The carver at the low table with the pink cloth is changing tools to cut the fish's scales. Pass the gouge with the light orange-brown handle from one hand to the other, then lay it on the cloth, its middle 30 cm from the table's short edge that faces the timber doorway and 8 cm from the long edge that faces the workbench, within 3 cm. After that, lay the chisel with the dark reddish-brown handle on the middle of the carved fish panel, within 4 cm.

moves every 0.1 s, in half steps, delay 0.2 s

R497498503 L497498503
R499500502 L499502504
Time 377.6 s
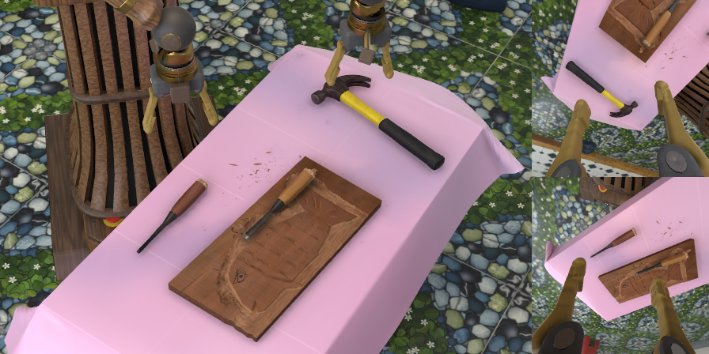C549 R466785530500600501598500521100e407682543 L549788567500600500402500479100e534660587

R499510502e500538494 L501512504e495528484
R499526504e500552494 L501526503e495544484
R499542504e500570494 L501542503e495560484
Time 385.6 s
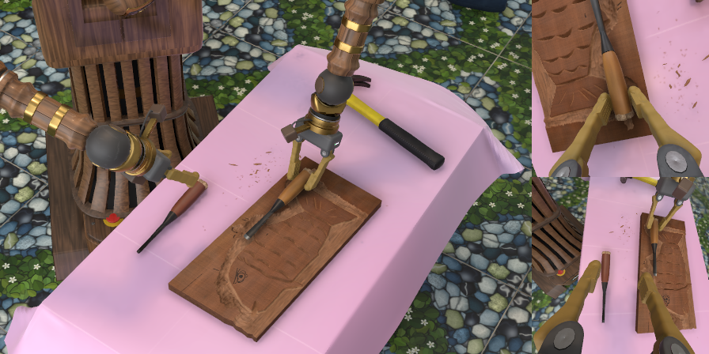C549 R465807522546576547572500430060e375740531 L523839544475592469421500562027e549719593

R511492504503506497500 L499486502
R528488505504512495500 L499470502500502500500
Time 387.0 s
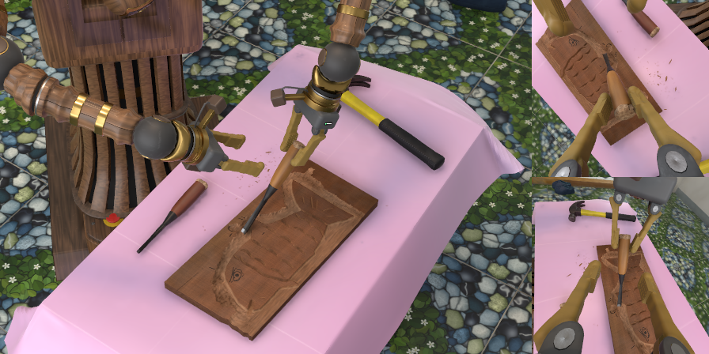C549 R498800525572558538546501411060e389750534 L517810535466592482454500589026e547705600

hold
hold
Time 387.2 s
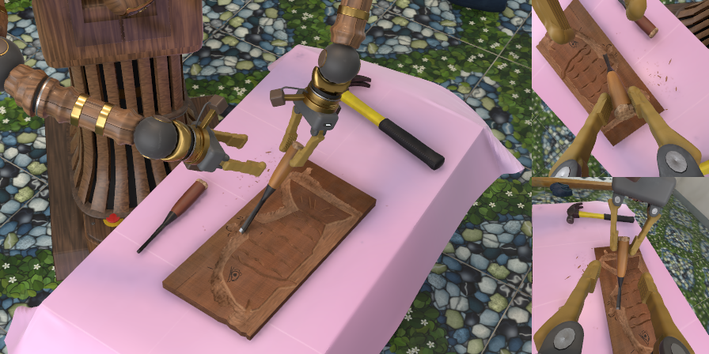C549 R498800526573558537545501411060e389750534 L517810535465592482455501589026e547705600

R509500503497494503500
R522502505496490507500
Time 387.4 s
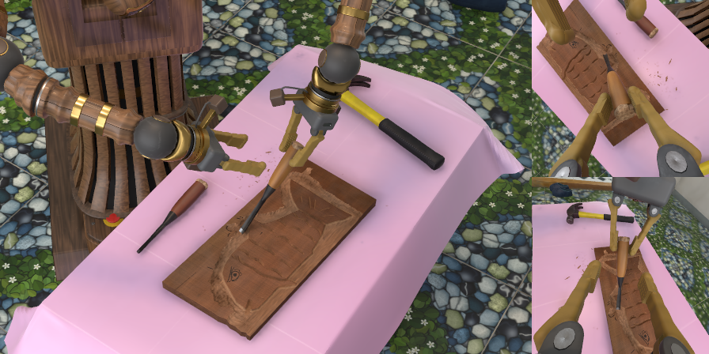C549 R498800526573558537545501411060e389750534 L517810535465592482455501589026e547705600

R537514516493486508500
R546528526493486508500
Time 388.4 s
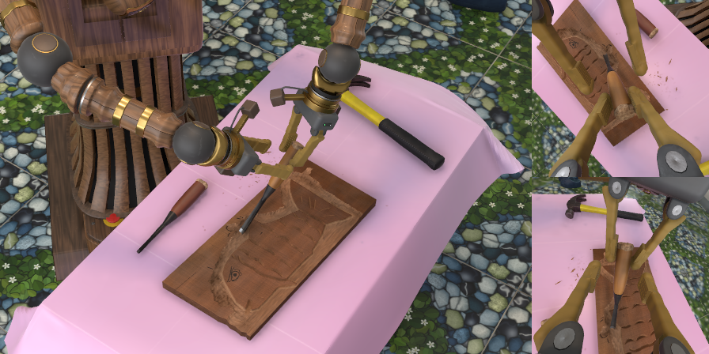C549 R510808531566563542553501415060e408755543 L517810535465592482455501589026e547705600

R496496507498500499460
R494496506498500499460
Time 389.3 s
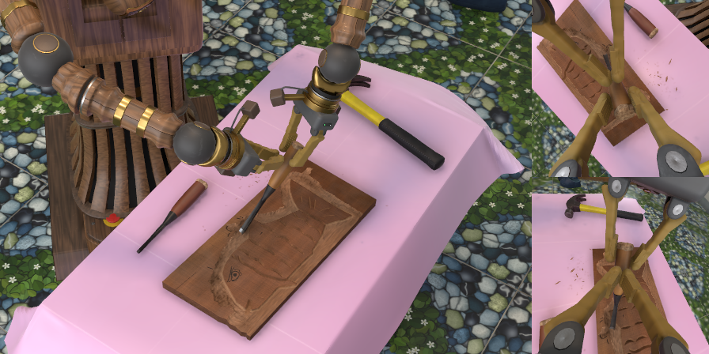C549 R510808531566563542553500416000e408755543 L517810535465592482455501589026e547705600

R474462496519500468540 L497486503501498503500
R461448489523500461540 L494472504499496504500
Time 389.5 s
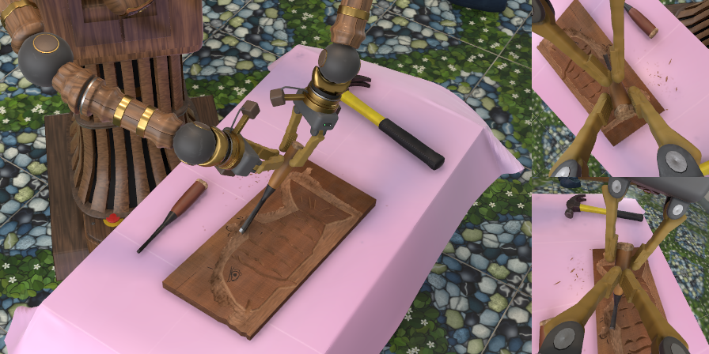C549 R510807531567561543554500416006e407756542 L517810535465592482455501589026e547705600

R443442487527500456526e434566489 L491448508497494508500
R430442489530500455500e426578494 L487426513495492509500
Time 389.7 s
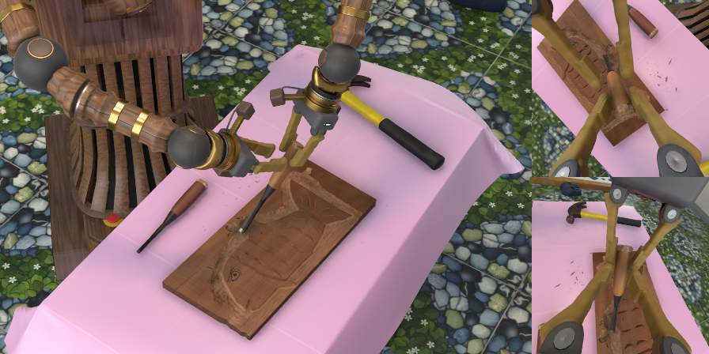C549 R509805530572553546554500416045e402759540 L517809535465592482454500589026e547704601

R424458494530500455500e430590506 L478418520494490511500
R427474497530500455500e449594521 L472422527494488511500
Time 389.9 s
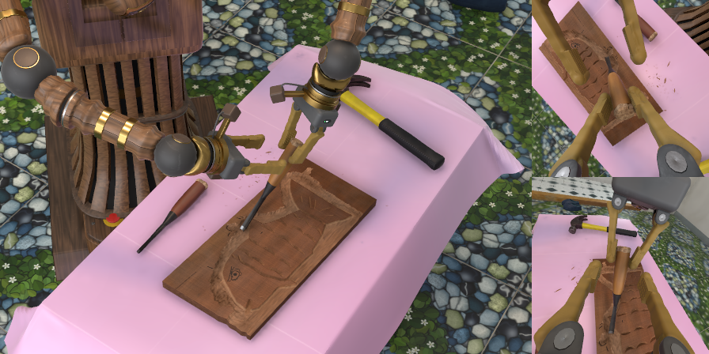C549 R505801529577541549554500416060e395764539 L516806535463591480453500588026e548702604

R442488502527500458500e476588534 L470440526494490511500
R457496503523500463500e500574538 L475458523495492509500
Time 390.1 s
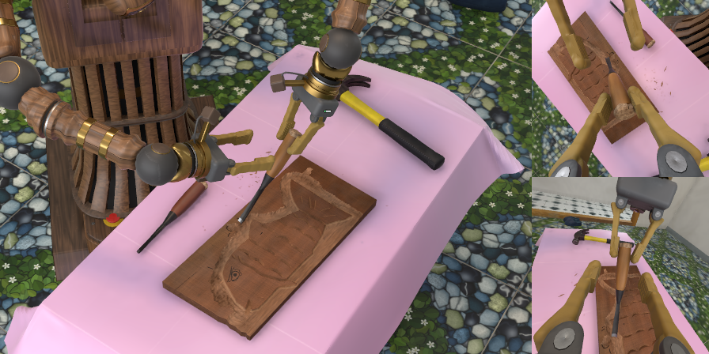C549 R498797528582524552554500416060e388771539 L514798537461589477450500586026e548699609

R473498504515500473500e515546530 L484476516
R485500506e522522518
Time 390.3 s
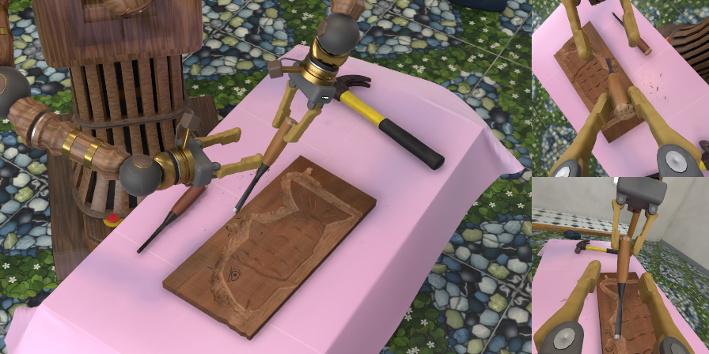C549 R495797528584515553554500416060e385778542 L512795538460588475448500585026e549697612

L496494505
hold
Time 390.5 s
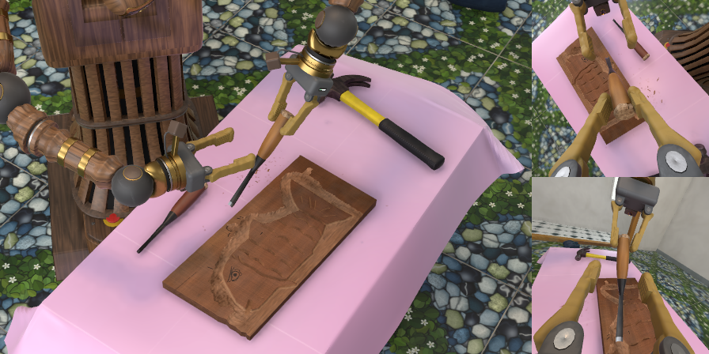C549 R493797528584506553554500416060e385781544 L511793539459587474447500585026e549697614

hold
hold
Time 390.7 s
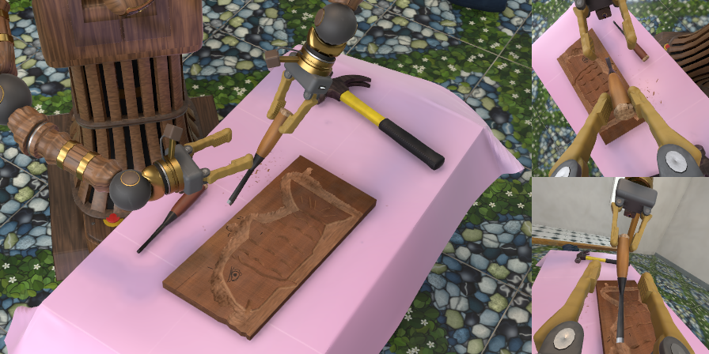C549 R493797528584504554554500416060e385781544 L511793539458587474447500585026e549697614

R508500509496500492500
R518504515491502482500
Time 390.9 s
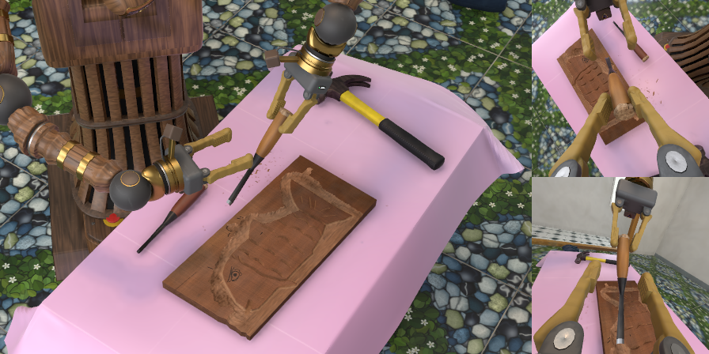C549 R493797528584504554554500416060e385781544 L511793539458587474447500585026e549697614

R538506525484502472500
R552506534480504464500
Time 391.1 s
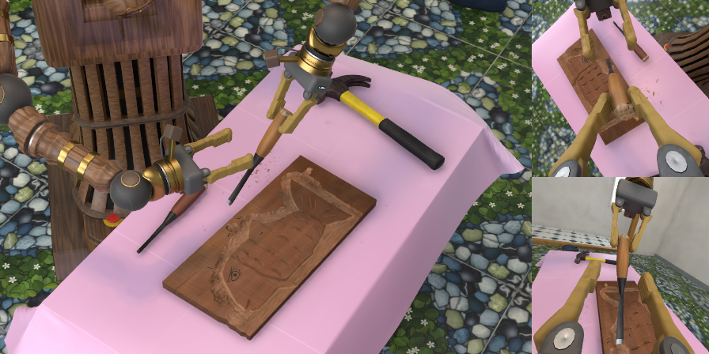C549 R494797529585502553553495416060e386782545 L511793539458587474447500585026e549697614

R555502537480504464500
R551498538484504467500
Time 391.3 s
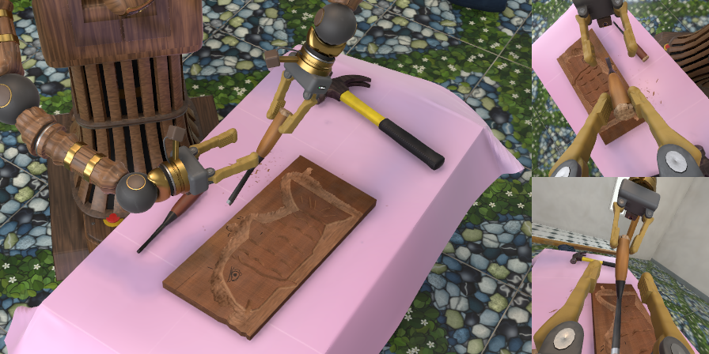C549 R497798530585498553552488416060e391784547 L511793539458587474447500585026e549697614

R537494529489502477500
R526494523
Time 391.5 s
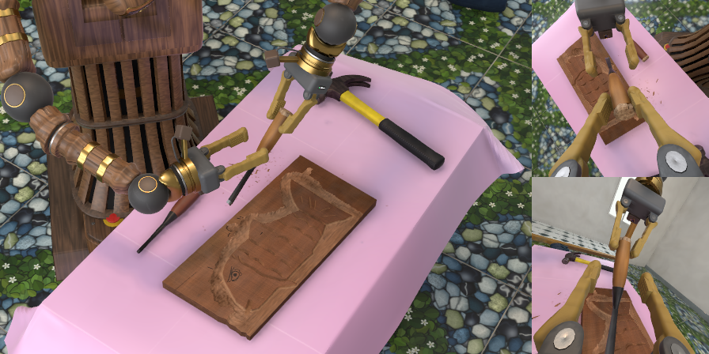C549 R502798533585492552550479416060e396785550 L511793539458587474447500585026e549697614

hold
R504494512498502499500
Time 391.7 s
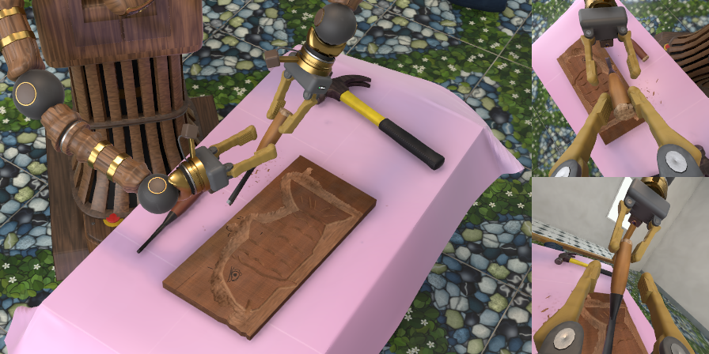C549 R505798534584489552548474416060e400785552 L511793539458587474447500585026e549697614

hold
R496496507497502501460
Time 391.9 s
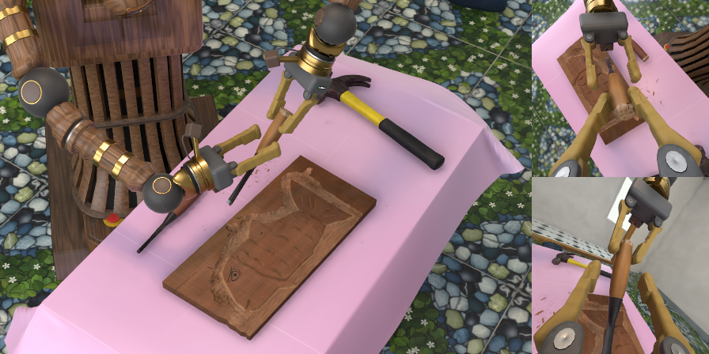C549 R506798535585489552548474416060e401784552 L511793539458587474447500585026e549697614

R494496506500500500460
R494496506500500500460
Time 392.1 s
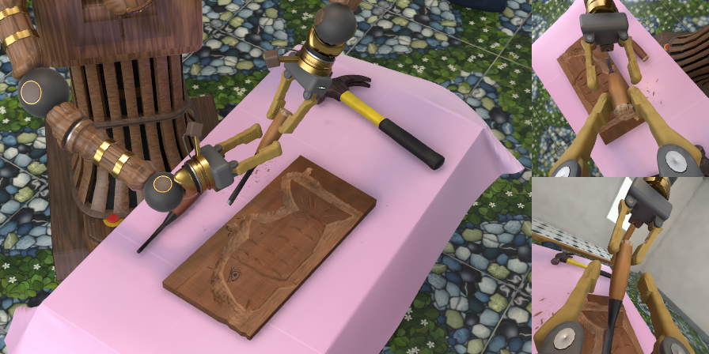C549 R506798535585489552548474416060e400785552 L511793539458587474447500585026e549697614

R496494507500500500460
R496494507500500500472
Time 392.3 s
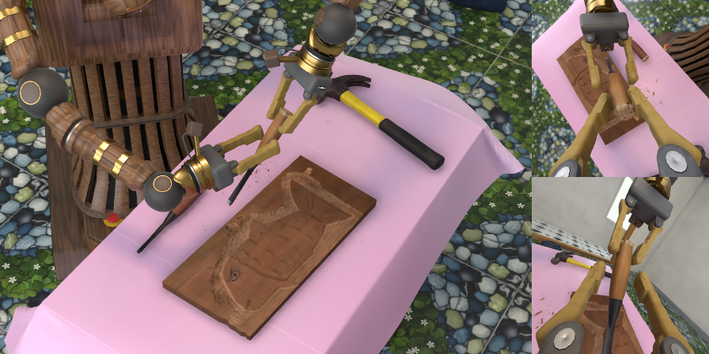C549 R506798535585489552548474416025e400785552 L511793539458587474447500585026e549697614

hold
hold
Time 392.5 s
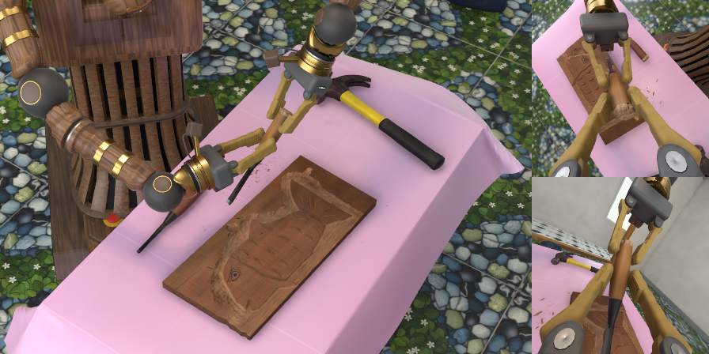C549 R506798535585489552548474416024e400785552 L511793539458587474447500585026e549697614

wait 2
L499498504500498500534
hold
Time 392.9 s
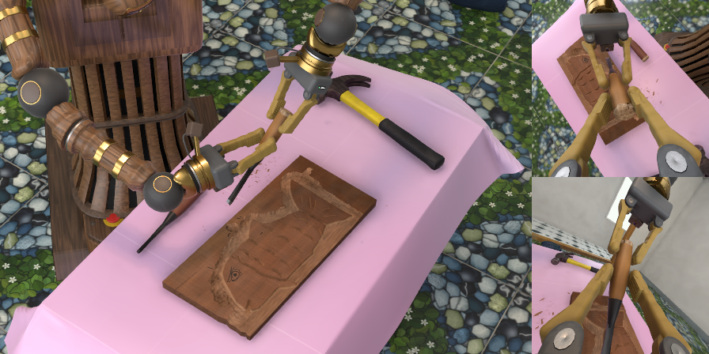C549 R506798535585489552548474416024e400785552 L511793539458587474447500585026e549697614

hold
hold
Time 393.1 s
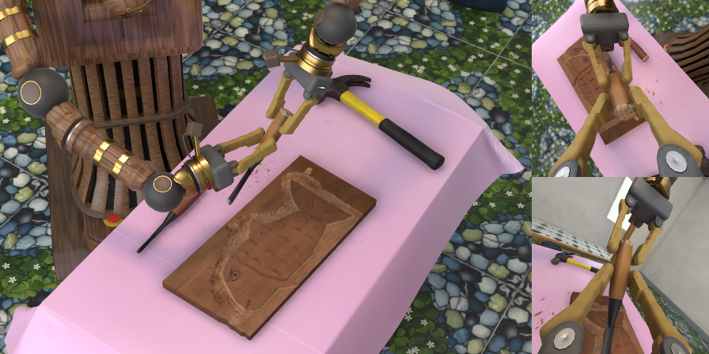C549 R506798535585489552548474416024e400785552 L511793539458587474446500584047e549697614

hold
L503494505
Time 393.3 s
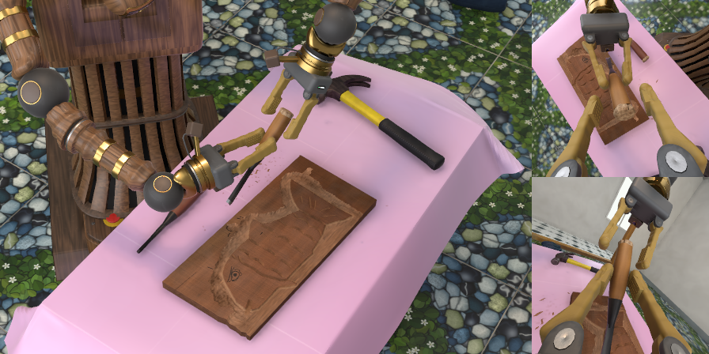C549 R506798535585489552548474416024e400785552 L510793539458587474446500584060e549697614

L504490506
L508482509
L511474510
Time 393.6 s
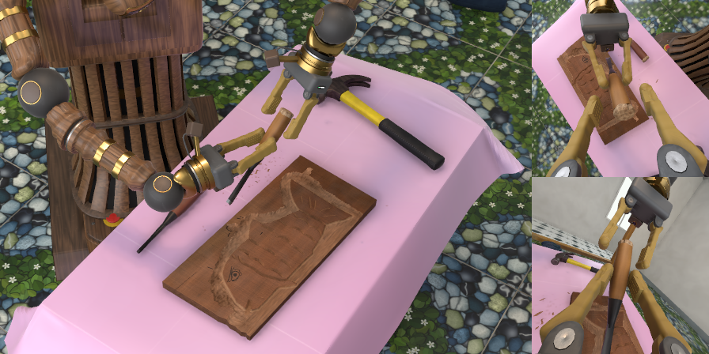C549 R506798535585489552548474416024e400785552 L511793539458587474446499584060e549697614

L517464512504494493500
R495496509499500502500 L523456514509488484500
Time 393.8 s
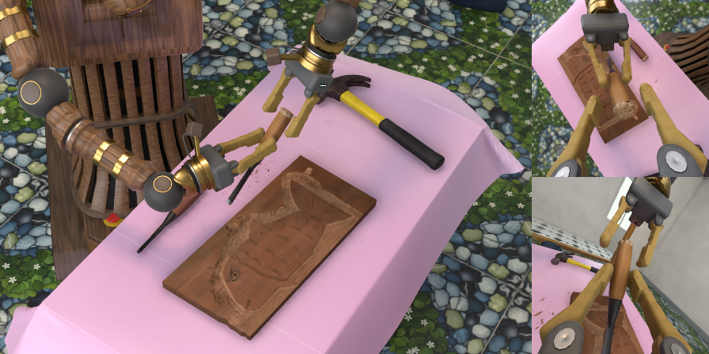C549 R506798535585489552548474416024e400785552 L512790540458587474446500584060e549696616

R496500518496498507500 L528448511516482476500
R496506532492496516500 L532440511520476471500
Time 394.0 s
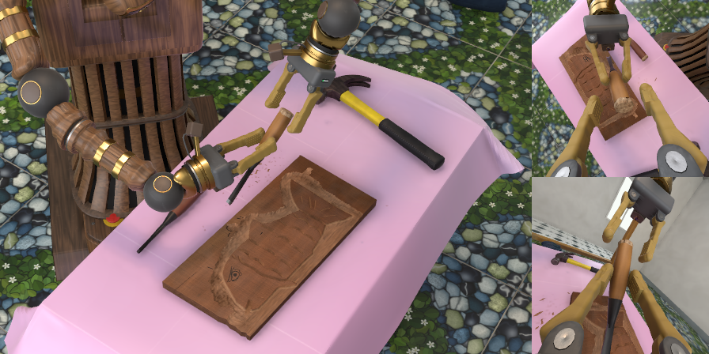C549 R506798535585489552548474416024e400785552 L514787541463589475443500582060e547693617

R496518556489494526500 L535436508525474468500
R496528581487492534500 L537434504528472467500e398432447
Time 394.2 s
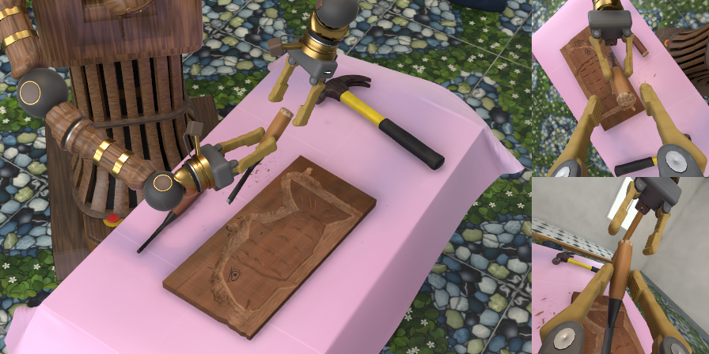C549 R506799537584494553550474417024e399785552 L516783541471593478438500579060e542687617

R497538604485490537500 L534438499530470468500e397446436
R496546621485490537500 L531444496531470470500e402462427
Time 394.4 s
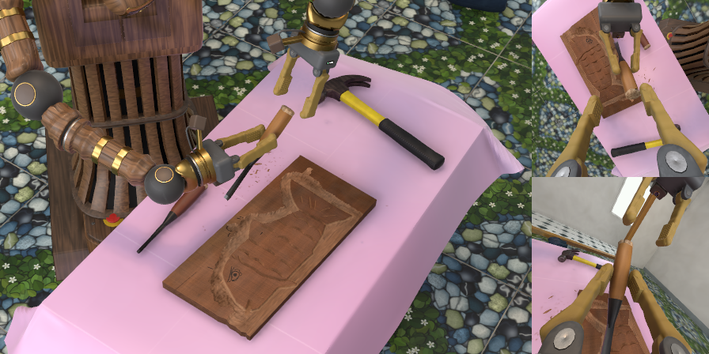C549 R506801541584501554553476419024e395786551 L518779541478596481434500575060e534680616

R495552629483490539500 L526452492531470470500
R494558631483490539500 L520462490532472473500
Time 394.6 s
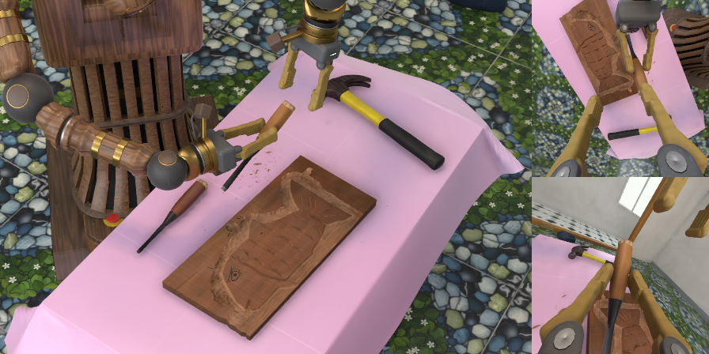C549 R506805552581514557558479422024e392786549 L521774541490599490427500568060e526675613

R494562631485488539500 L513472492531474477500
R494566626485488539500e527468490 L510482495526478479500
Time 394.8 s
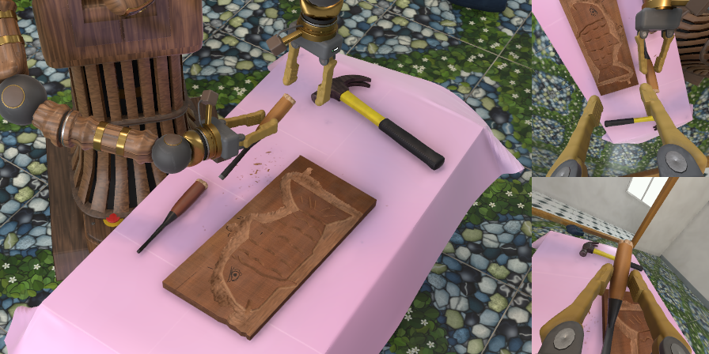C549 R506808560579522558561481423024e390785548 L523771540496600496423500563060e519673609

R492574624485488539500e540464494 L504488499517484487500
R492578618483490539500
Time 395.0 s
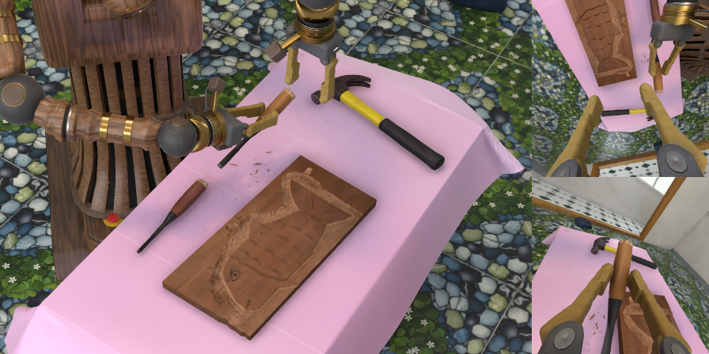C549 R506814569574532559566485426024e391783547 L524770539502600504419499558060e514672604

R492584605483490539500 L501496503
R493586590483490539500
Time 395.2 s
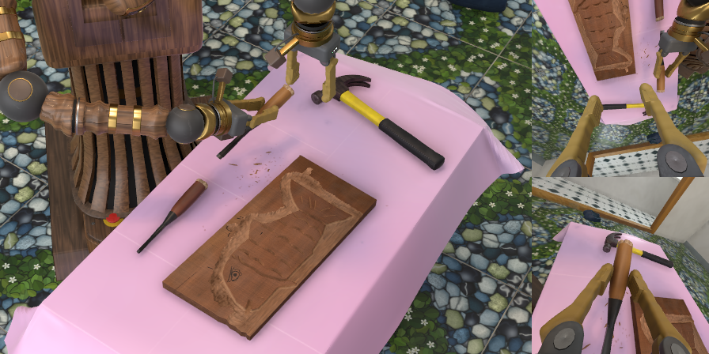C549 R506821581567544560570490429024e395779546 L524769539505600507417500555060e511672602

R493584571486490535500
R494580555488492530500
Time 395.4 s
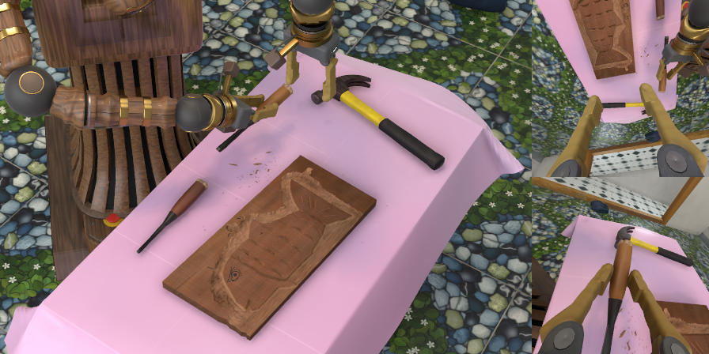C549 R506827586562551560572493431024e399776546 L524769539505600508416500555060e511672602

R496570537491494520500
R496558526
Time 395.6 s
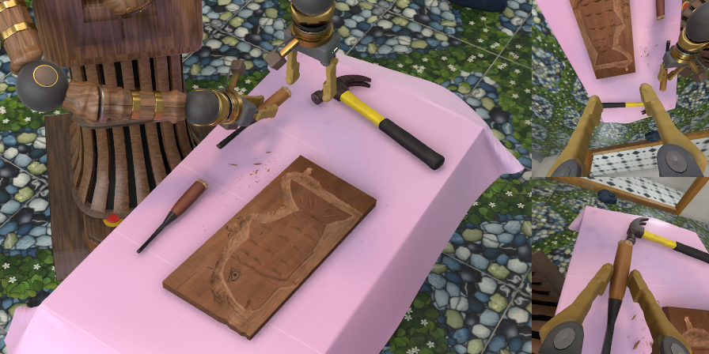C549 R505835592554559559574498433024e404775548 L524769539505600508416500555060e511672602

R497544516
R497532508
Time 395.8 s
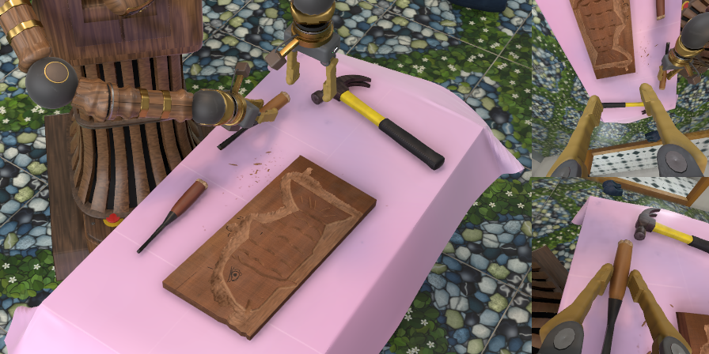C549 R505838593552561559575500434024e407777551 L524769539505600507416500555060e511672602

hold
hold
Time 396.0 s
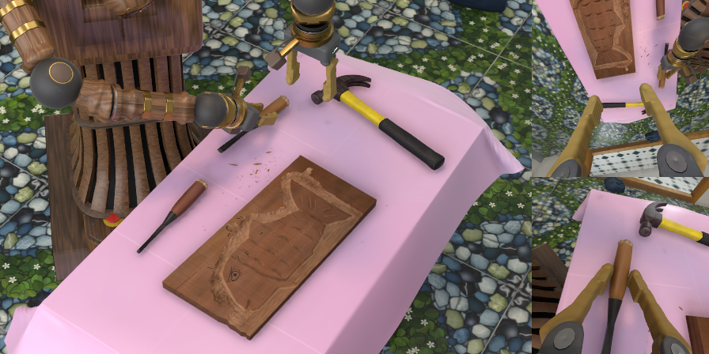C549 R505842594552562559575500434024e408778552 L524769539505600507416500555060e511672602

hold
hold
